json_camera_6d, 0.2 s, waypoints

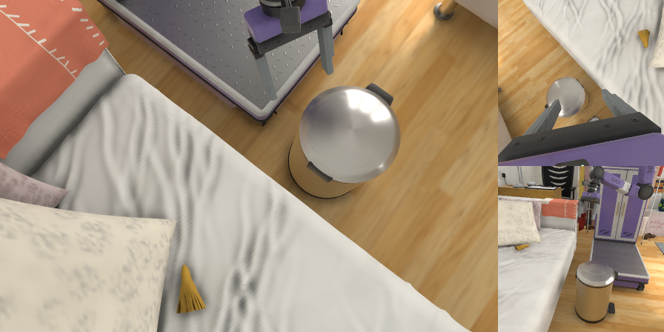R 84 -148 669, 25 55 80, -91 42 0, 93. Camera 1306, -1 -20 -98
{"arm": {"position": [0.084, -0.148, 0.669], "rotation": [0.334, 0.727, -0.600, -0.909, 0.418, -0.001], "gripper": 0.093}}

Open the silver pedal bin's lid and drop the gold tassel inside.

{"arm": {"position": [0.055, -0.103, 0.657], "rotation": [0.276, 0.699, -0.660, -0.935, 0.353, -0.018], "gripper": 0.089}}
